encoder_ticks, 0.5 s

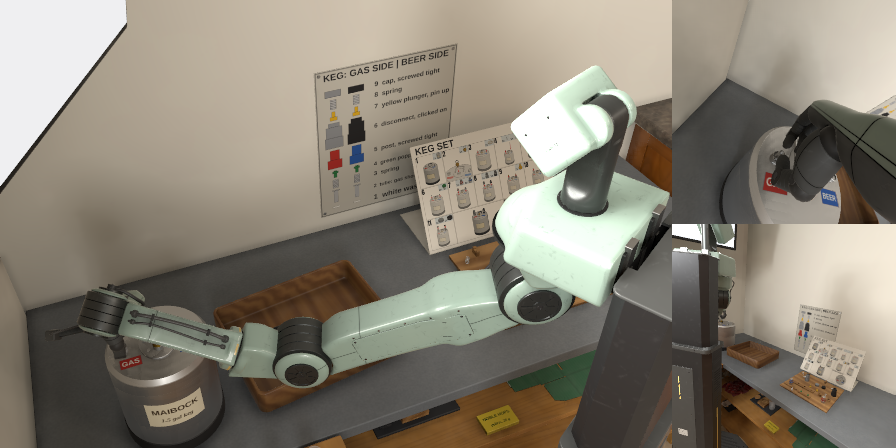R joints -40 60 55 -40 -103 69, 731 377 1023, 6 -1 -100, 74 -67 5, 5, tips 22 39 128, 24 74 131, 8 52 89, -13 49 80. Torso joints 590. Base. Camera -234 819 2115, 51 -58 -64, -76 -64 -3
1593,2733,2671,1588,877,2831,5,22,39,128,24,74,131,8,52,89,-13,49,80,590,0,0,2048

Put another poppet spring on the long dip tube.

1671,2713,2743,1601,879,2747,5,23,39,128,24,74,131,8,52,89,-13,48,79,590,0,0,2048
